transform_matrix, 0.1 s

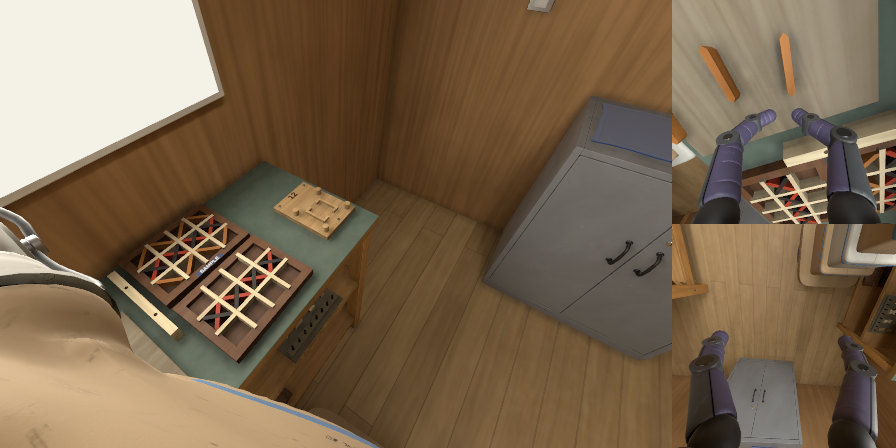R 263 -374 344, 0 0 -100, 0 100 0, 126, tips 0 -74 146, 0 74 147. L 23 517 57, 0 0 -100, 39 92 0, 17, tips 0 17 146, 0 -17 147. Base. Head 31 49. Camera 80 42 691, 56 34 -75, 52 -85 0
right matrix: -1.000 0.000 -0.002 0.263 0.000 1.000 0.001 -0.374 0.002 0.001 -1.000 0.344; gripper: 0.126; thumb: 0.000 -0.074 0.146; index: 0.000 0.074 0.147
left matrix: -0.922 0.388 0.001 0.023 0.388 0.922 -0.001 0.517 -0.001 -0.001 -1.000 0.057; gripper: 0.017; thumb: 0.000 0.017 0.146; index: 0.000 -0.017 0.147
base: 0.000 0.000 0.000
head: 0.549 0.851

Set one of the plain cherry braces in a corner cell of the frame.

right matrix: -1.000 0.000 0.000 0.263 0.000 1.000 0.001 -0.374 0.000 0.001 -1.000 0.344
left matrix: -0.949 0.314 0.000 -0.005 0.314 0.949 -0.002 0.535 -0.001 -0.002 -1.000 0.053
